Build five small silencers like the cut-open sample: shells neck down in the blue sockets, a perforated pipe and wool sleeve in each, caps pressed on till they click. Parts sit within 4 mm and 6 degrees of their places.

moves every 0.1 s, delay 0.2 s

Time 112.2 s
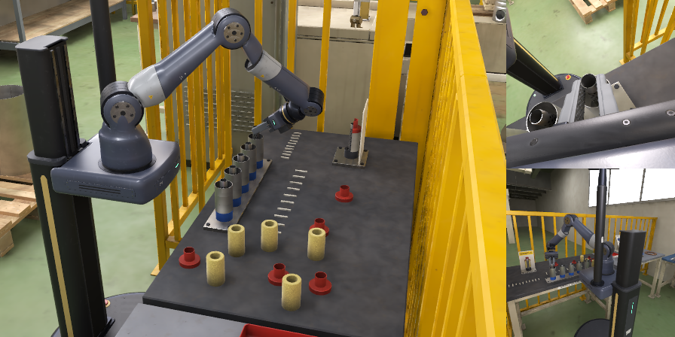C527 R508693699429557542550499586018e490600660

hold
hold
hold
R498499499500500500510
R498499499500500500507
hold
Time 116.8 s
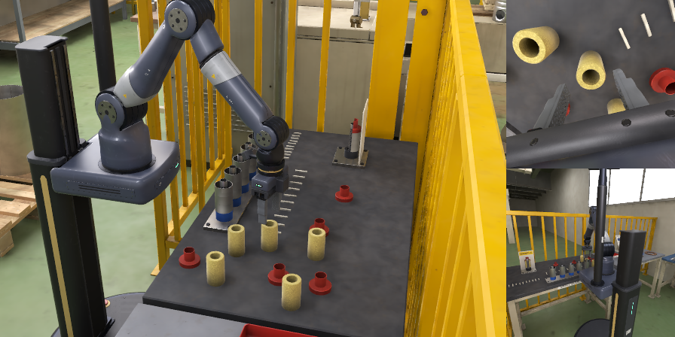C527 R516703583500600500550500586060e468581611

R499513500
R500510500
R501505500500500500460
R499501500500500500460
R498500500500500500460
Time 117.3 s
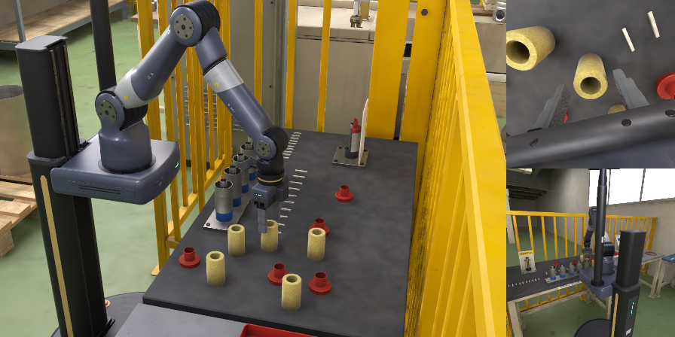C527 R516709583500600500550500586056e471584610

R498499500500500500460
R499499500500500500490
R499499500500500500490
R499499500500500500490
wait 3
R500495501
R499491502
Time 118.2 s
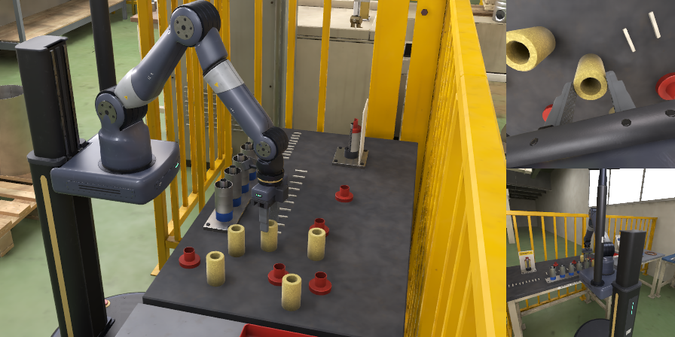C527 R516709583500600500550500586042e471584610

R498488510
R498486520
R497482532
R496480542
R495480548
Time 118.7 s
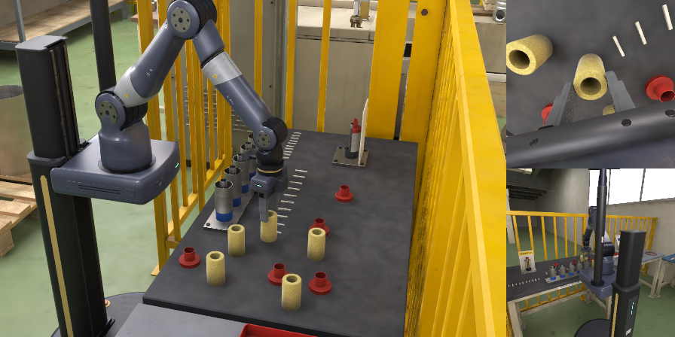C527 R515703591500600499550500586042e467579616

R495480550
R495480551
R495480551
R495481550
R495481550
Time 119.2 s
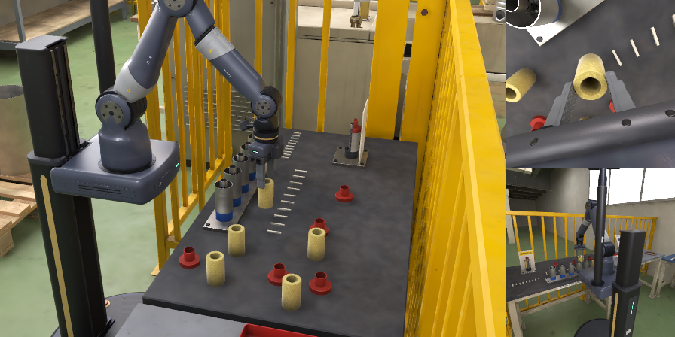C527 R514692618500600499550501586042e459570632

R495481551
R495482551
R495482552
R495482551
R495482551
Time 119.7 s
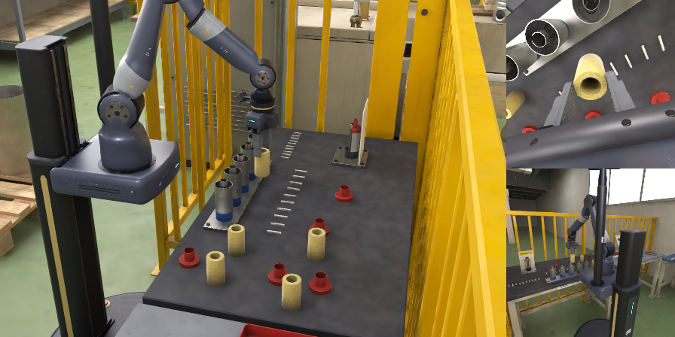C527 R512682646500600499550501586042e451565644

R496483550
R496484551
R496485552
R496487552
R495489552
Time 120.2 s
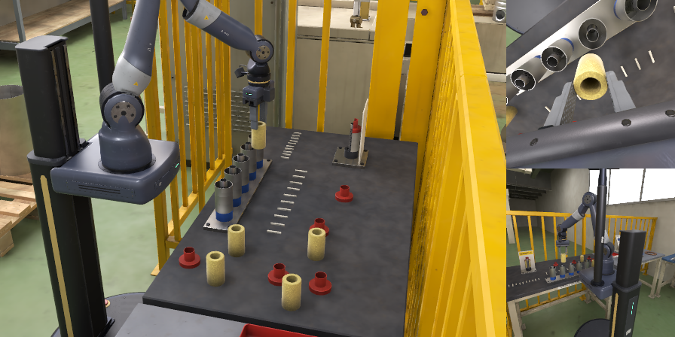C527 R510673674501600499550500586042e446564653

R495495548
R496500542
R498506527
R499509513
hold
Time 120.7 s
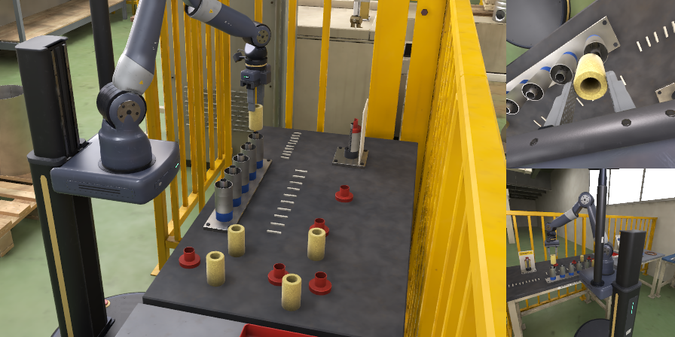C527 R508672698500600499550501586042e448566662

R499501500
hold
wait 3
R500500498
hold
R500499498
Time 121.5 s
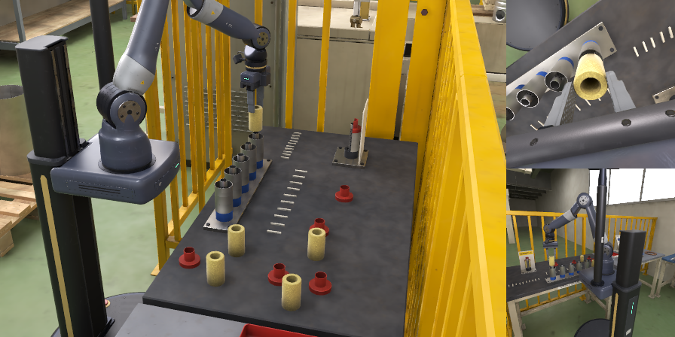C527 R508674699500600500550500586042e449567663

hold
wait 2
R499504499
R499509499
R499513499
R499515499
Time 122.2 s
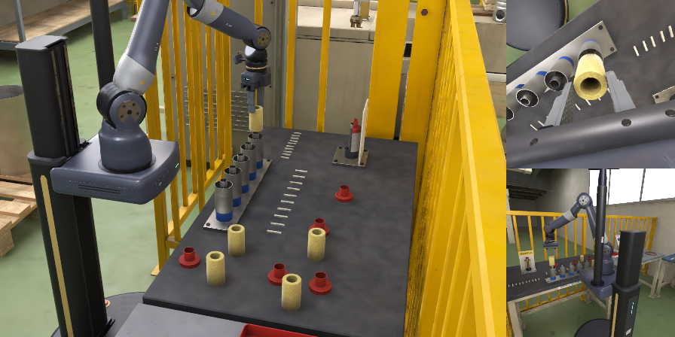C527 R508675698500600500550500586042e450567663

R499520499
R499524499
R499530499
R500532499
R499526499
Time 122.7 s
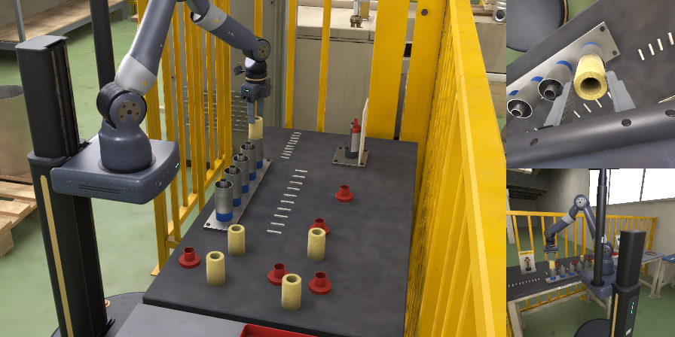C527 R508686699500600500550500586042e456571667

R499516499
R499507499
hold
hold
hold
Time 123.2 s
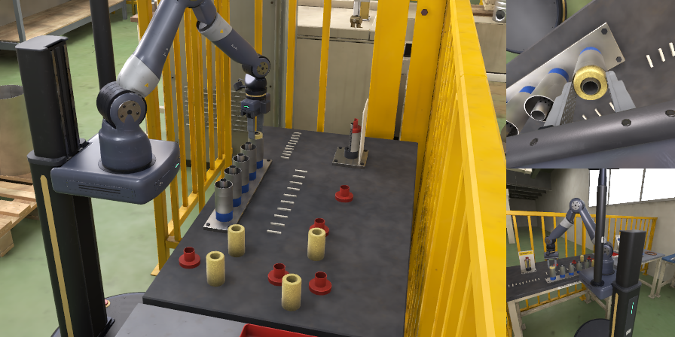C527 R508696699500600500550500586042e460574670

R499499499500500499510
R499499499500500499509
hold
hold
R500496499
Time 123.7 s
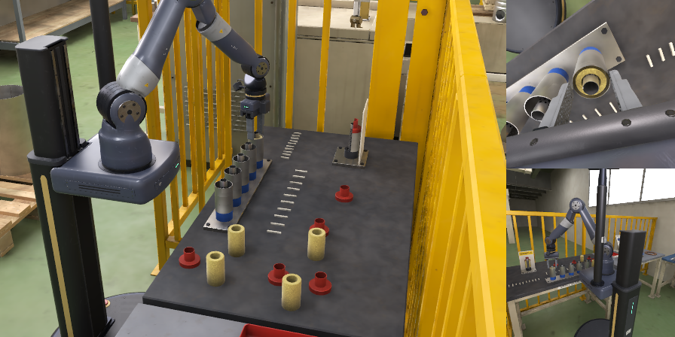C527 R508696698501600500550500586051e460574670

R500489499
R499483497
R499480492
R497482479500500501509
R496488463
R495495450
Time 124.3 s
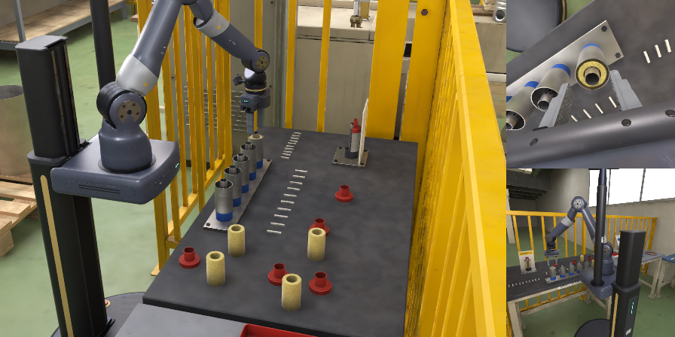C527 R508689696501600500550500586051e455570665

R494500444
R493502442
R493502442
R494502442
R494503442
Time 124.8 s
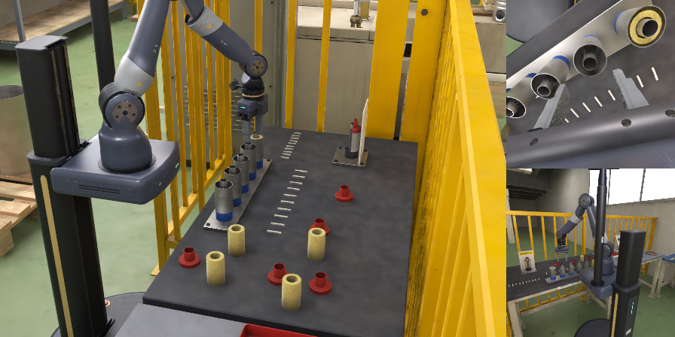C527 R505688669500600500550500586060e451565651

R494503441
R494503442
R494503443
R494503442
R494503441
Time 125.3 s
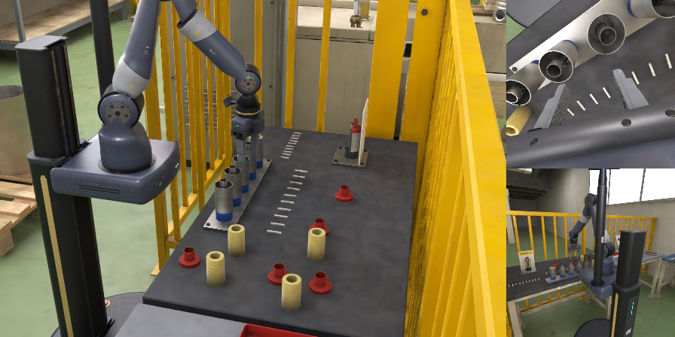C527 R501689638500600500550499586060e449564639

R494502441
R494503442
R494503442
R494504441
R494505443
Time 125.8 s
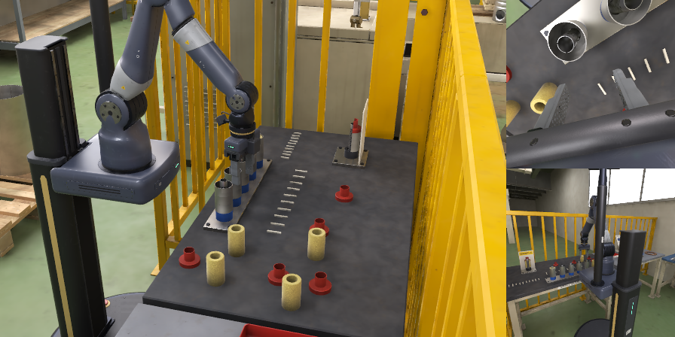C527 R498691607500600500550499586060e450566626

R495511447
R496520455
R498524468
R499521484
R499513495
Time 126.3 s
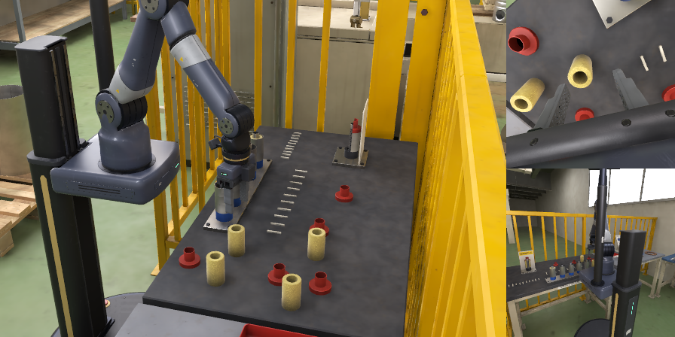C527 R495698580500600500550500586060e455573610

R500505499
R500501500
hold
hold
hold
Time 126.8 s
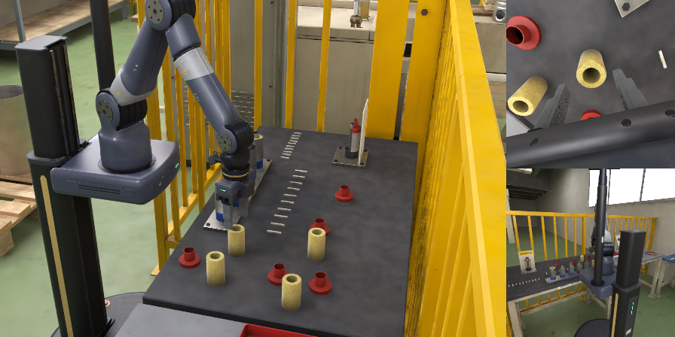C527 R495702577500600500550500586060e457575608

hold
R499500501
hold
R499500501
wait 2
R499505500
R500511500501501500500
R500514501
R500513500
